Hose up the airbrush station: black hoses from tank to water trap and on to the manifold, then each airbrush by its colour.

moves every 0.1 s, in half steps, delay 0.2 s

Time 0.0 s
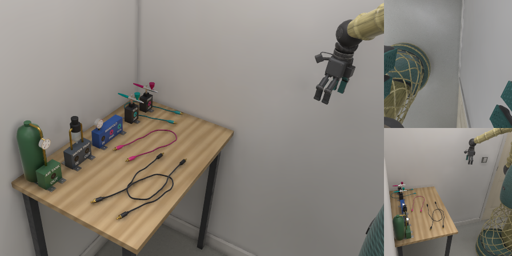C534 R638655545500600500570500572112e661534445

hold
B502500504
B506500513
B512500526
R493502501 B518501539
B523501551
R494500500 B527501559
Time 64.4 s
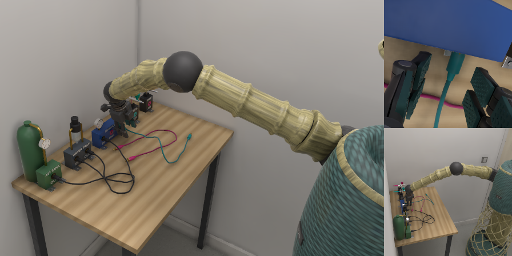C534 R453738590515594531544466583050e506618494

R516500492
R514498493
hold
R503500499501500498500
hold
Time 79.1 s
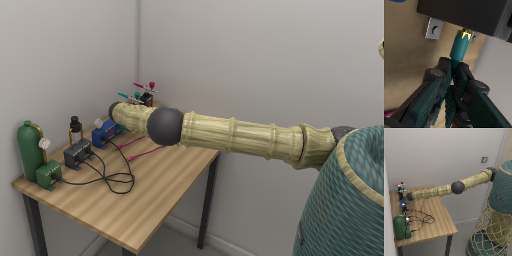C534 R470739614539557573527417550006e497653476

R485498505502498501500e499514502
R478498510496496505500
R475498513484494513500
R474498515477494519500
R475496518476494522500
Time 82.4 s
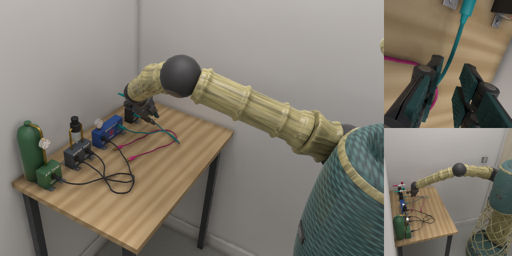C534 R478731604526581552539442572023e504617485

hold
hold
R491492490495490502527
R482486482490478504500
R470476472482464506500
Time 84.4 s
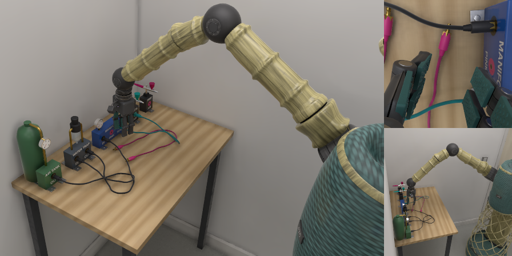C534 R451729576499600501433499575050e532593530

hold
hold
R506524492500500500480
R510552487
R508570486500502500500
R504570491
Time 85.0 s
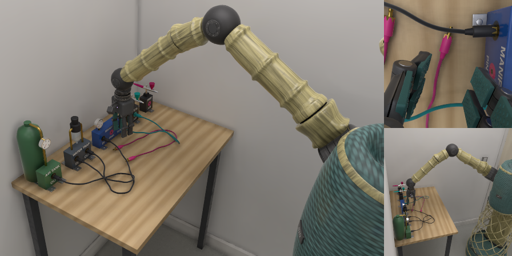C534 R451731575500600500432500573048e531595531

R502554494
R503534497
R501514498
hold
hold
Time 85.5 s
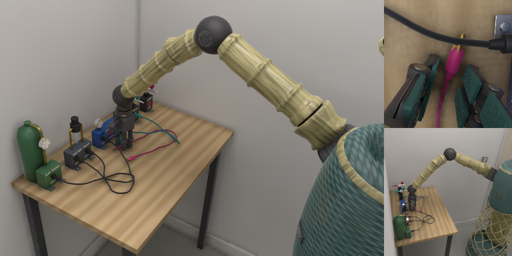C534 R452746573500600500433500574030e527604532

R503506499500500500470
hold
hold
R499504502
hold
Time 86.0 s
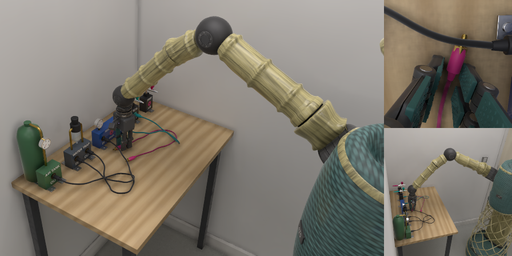C534 R452746573500600500433500574013e527604532

hold
R506496507
R515480515
R522456516500498500500
R522436509
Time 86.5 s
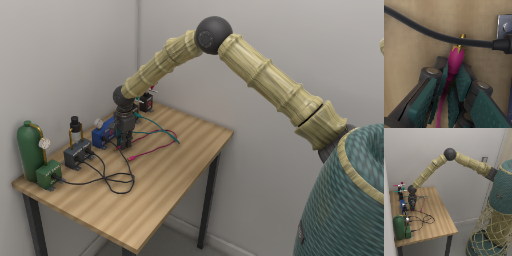C534 R453746574500600500433500574012e528604533

R520422493
R515414474
R511408453
R512402434e527418446
R513398427e530416439
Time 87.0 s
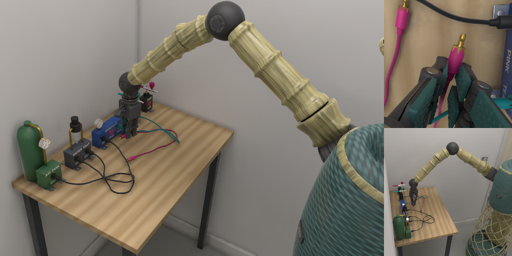C534 R458730574499600500432500573012e536590532

R512396429e533420440
R511394437498504499500
R511390448498506499500
R511384459499506497500
R509380469501508498500
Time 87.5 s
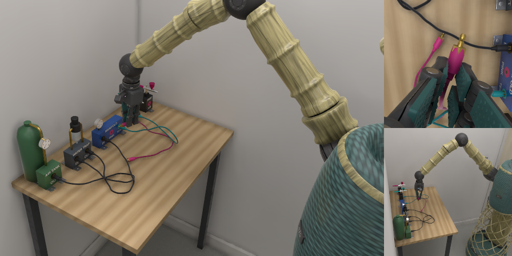C534 R461703557499600500433499574012e545568517

R508378475500508500500
R508378482498510499500
R512378488499512497500e543458459
R516380492501514498500e542460457
R531390504502520501500e548460463
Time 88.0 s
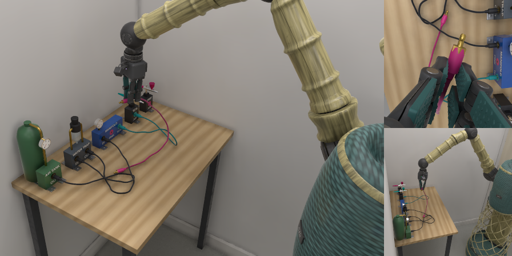C534 R464671549499600500439499579012e559552506

R555410529502530501500e553462472
R575450553502536501500e548472483
R583496571504538502500
R583530578504536500500
R579546576504534500500
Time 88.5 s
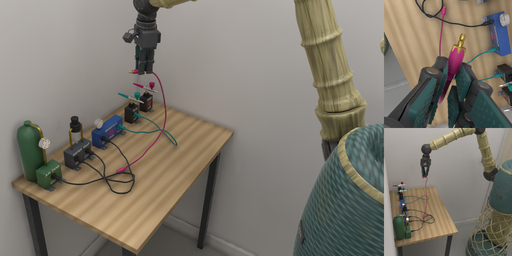C534 R476646554499600502458498591012e572542498

R580552574506534500500
R580554574507534499500
R577556575507532499500
R573560576507532499500
R565568577509532499500
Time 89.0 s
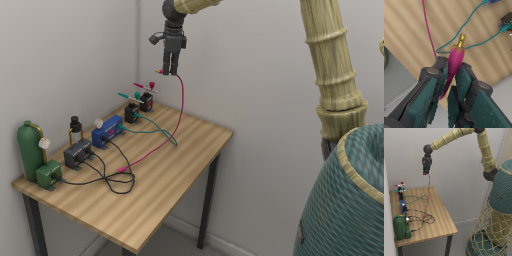C534 R497657575499600506490494599012e577541502

R557574576512530498500e455528520
R547582574514528497500
R535590573517528496500
R523596570519526495500
R515600569520524493500
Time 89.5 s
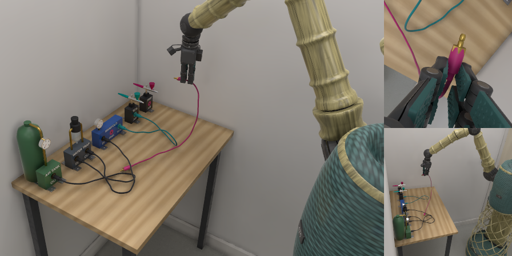C534 R514676596502599514519486597012e568548509

R505600565521522491500
R499602565521520491500
R487600564521516491500
R472598562521514491500
R451592560520508493500
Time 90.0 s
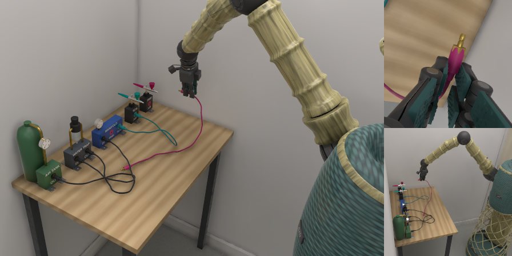C534 R518703615514595529538468587012e544568515

R433584557520502493500
R425574551518500494500
R426566543512498496500
R433558537507498499500
R442546530
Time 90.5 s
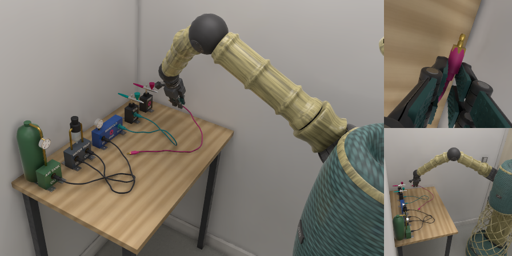C534 R505726631523587543542451577012e520601517

R452530521
R464514513e492536510
R477504508
hold
hold
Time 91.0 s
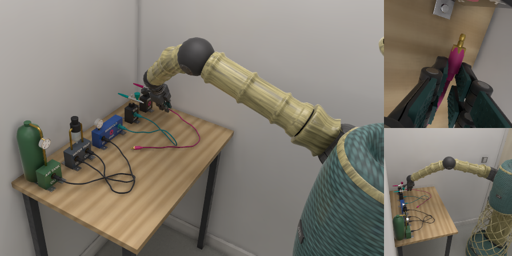C534 R491737639524586545541449575012e515619521

hold
hold
R490500498
R481502499
R477500503
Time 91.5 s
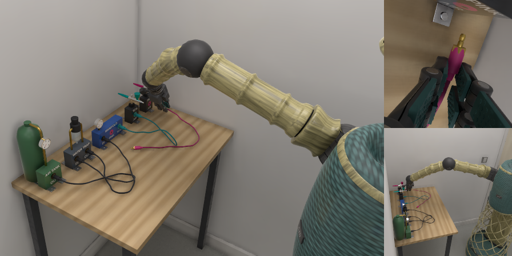C534 R489737640523586546541449576012e515620522

R480500507
R485500509
R491504507
R491504505
R491500505502498501500
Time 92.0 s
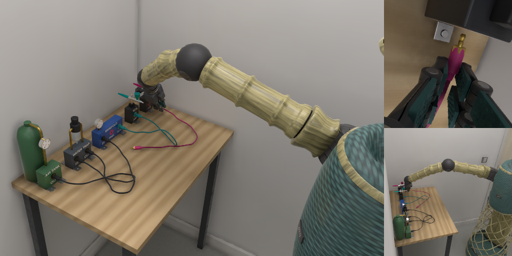C534 R484738641523586546541449576012e514623523

R492498503
R490496504
hold
hold
R497496501501500503500
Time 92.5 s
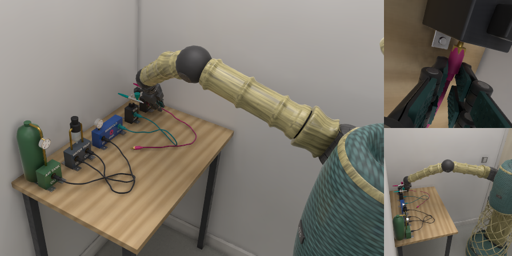C534 R483739642523586546540449576012e514626524

hold
hold
R490498502
R484498506
R484498508
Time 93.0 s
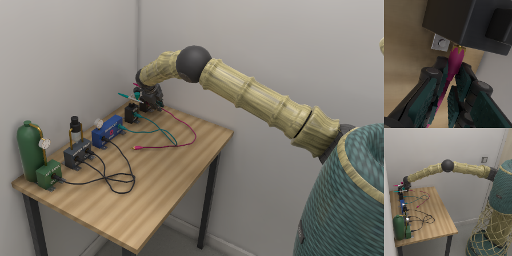C534 R482739642523586546540449576012e514625524

R484498508502500501500
R487496505501504498500
R500502500500502496500
hold
hold
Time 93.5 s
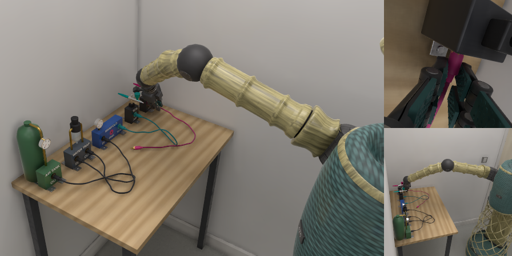C534 R481739643519586547540450577012e515625525

hold
hold
R501500498
R501500498499500497511
hold
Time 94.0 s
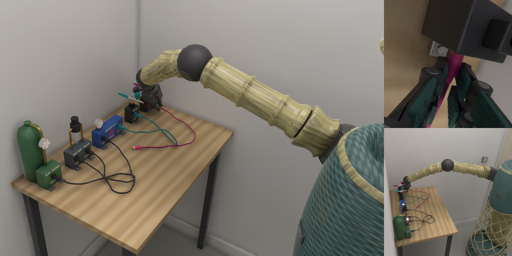C534 R480739643519586547540449577012e515625525

hold
hold
hold
hold
R517488481
R532476464
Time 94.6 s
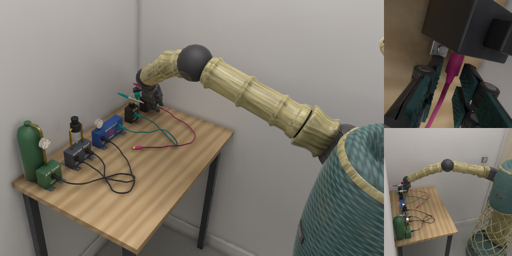C534 R481739643520586547539450577023e515625526

R542462450
R545458449
R534468460
R523482477
R511492489
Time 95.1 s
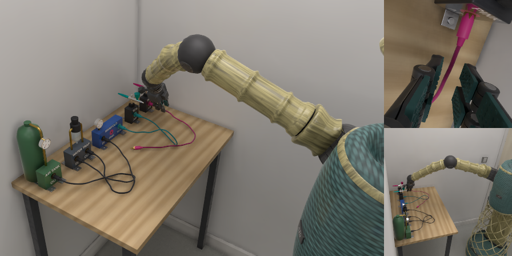C534 R489732634519586547539449577023e515613518

hold
hold
hold
R493490480495494502527
R485478459490486504500
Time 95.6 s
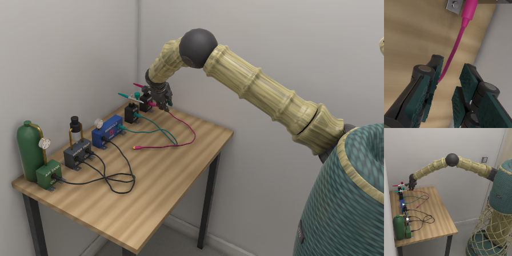C534 R492730631520586547539449577023e516608515

R475460435484478506500
R470454416478472506500
R465456403474466504500
R461468397470464505500
R459486394469462502500
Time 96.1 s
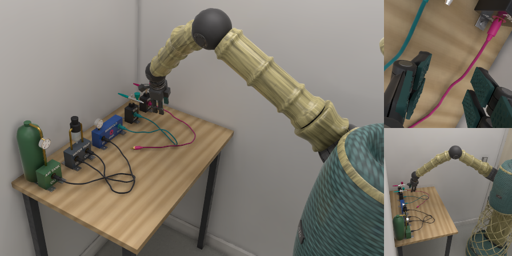C534 R486722616509592537526462589050e524593515

R462506393470462500500
R462524398470462498500e530490536
R466534406471466497500
R470536420476472496500
R479532437482478497500
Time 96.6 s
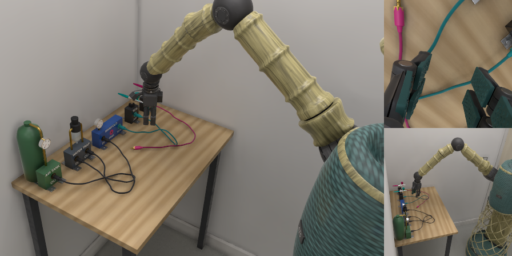C534 R476723589500599513493487599050e537580522

R486522455488484497500
R491512470492490499500
R495504485
R500502496497498501500
R501500498
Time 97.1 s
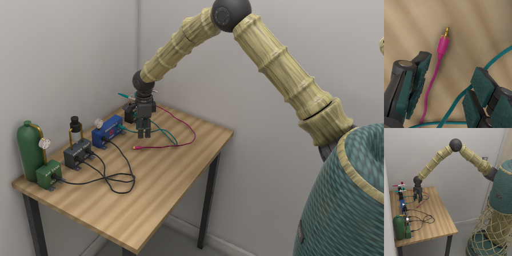C534 R472729576502600501477500597050e537583527

hold
R501502498500500500480
R504524491
R506550485
R506568485499500502500
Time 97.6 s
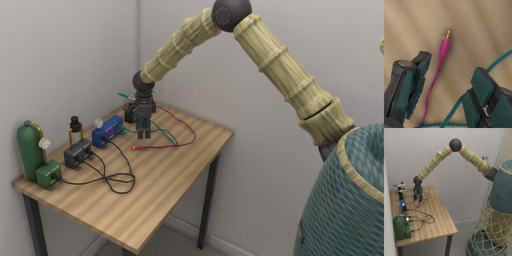C534 R472730575501600500476500597050e538583528

R505570489
R503554493
R502532496
R501512498
hold
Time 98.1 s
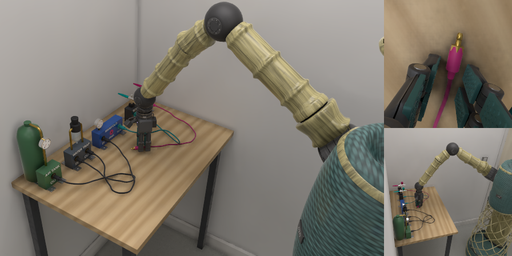C534 R473746572501600499476501597030e533592531

R501506498500498500500
hold
R501506498500500500490
R503506499500500500490
R502506501500500500474
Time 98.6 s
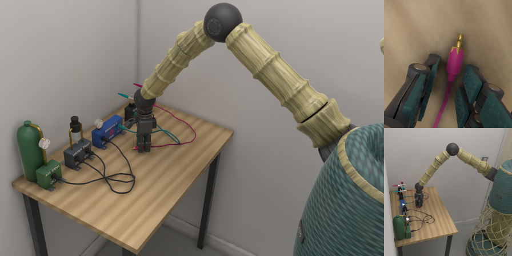C534 R473746572500600500475500597030e533593531

hold
hold
hold
R500502500
R500484500
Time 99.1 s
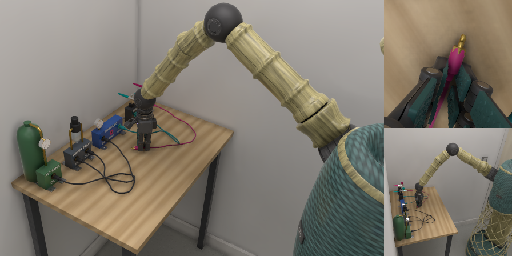C534 R473746572500600500475500597012e533593531

R498458499500502500500
R493428497500516500500
R486416496500532500500
R478436495500548500500
R473468497500558500500
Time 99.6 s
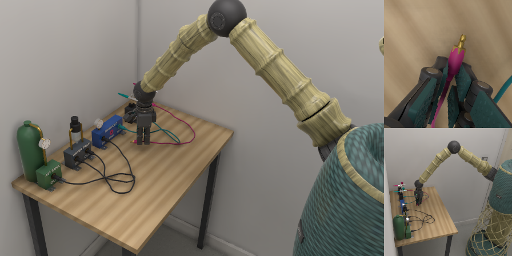C534 R472736572500600500484500599012e535588529

R470486500500562500500
R468492500500560500500
R464508503500550500500e458532465
R460528512502536501500
R459542515500520500500
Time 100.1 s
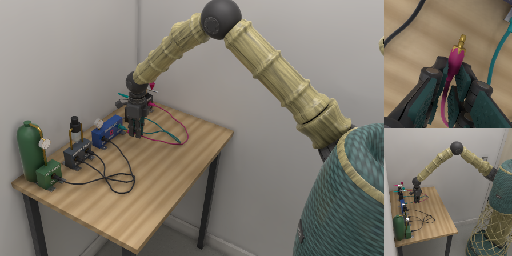C534 R464729572500600500536500593012e530586517

R464540520
R472524516
R478508510
R488498504
hold
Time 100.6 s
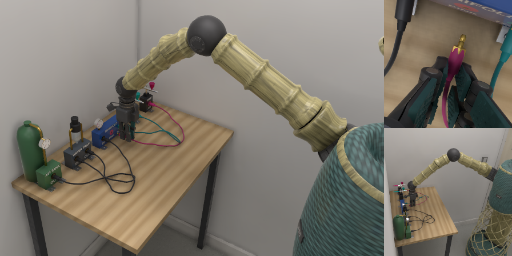C534 R455738576500600499548500588012e521599517

hold
hold
hold
R492496499502500501500
R486496498501500503500
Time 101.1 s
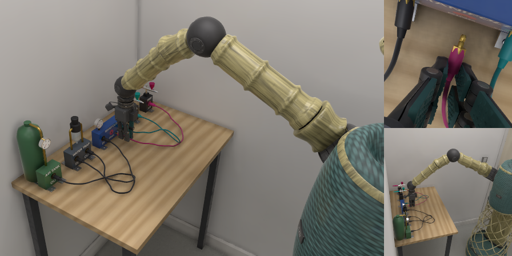C534 R454738577500600500547500588012e521600517

R485498500
R490500504
R490502504
R488504504
R490504504502500501500
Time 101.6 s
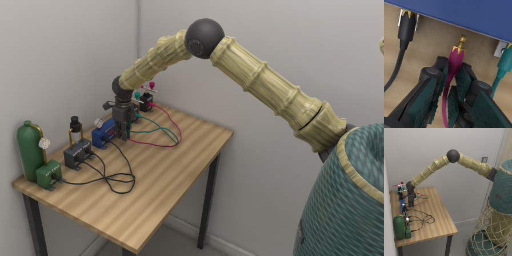C534 R450738577499600500547500588012e520601517

R492502503
R492498503
R490498504501500503500
hold
R494498504
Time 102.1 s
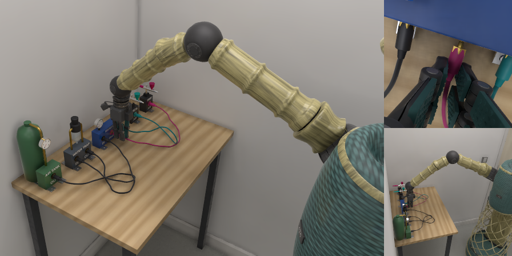C534 R448738578499600500547500588012e519604517

hold
hold
R490498504498500504500
R485496509493500506500
R485498511485502511500
R484498513480502518500
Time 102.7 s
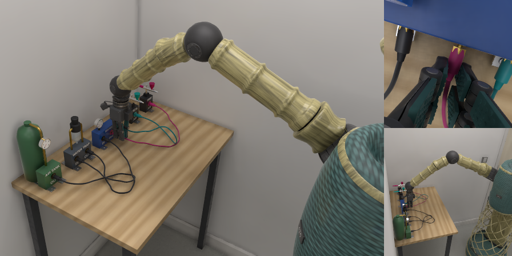C534 R448738579498600500547501588012e519604519

R483498515477502519500
R483498515477502519500
R487498510480504518500
R487500510484504517500
R486498512491502511500
